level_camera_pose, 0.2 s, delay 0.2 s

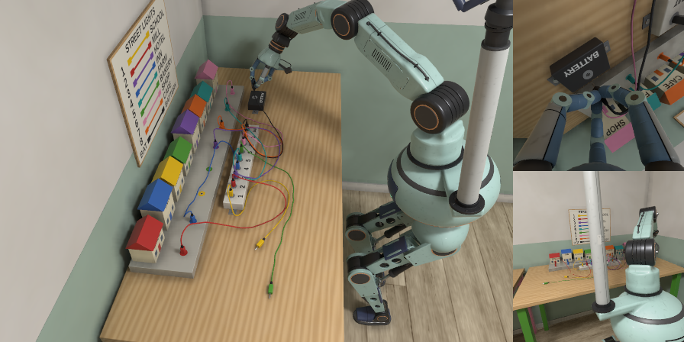R -21 939 1483, -49 84 -24, -74 -54 -39, 1, tips 0 -4 142, 11 2 145, -10 2 145. Base. Camera 1790, -1 69 72, 100 2 0
R495735621451584476426446461001t500500500i500500500m500500500 B500500500

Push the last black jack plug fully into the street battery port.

R495736620453584474425446461027t500510494i462489467m538488467
